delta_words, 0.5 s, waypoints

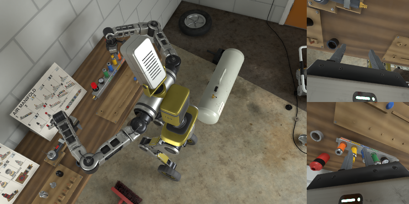R -404 1272 1123, 0 100 1, 11 1 -99, 30. L -606 1277 557, 0 100 0, 46 0 89, 70. Base. Camera 2234, -10 86 50, 99 12 0

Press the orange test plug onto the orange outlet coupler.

R right 131 down 73 near 75 ccw 22 L right 0 B500500500
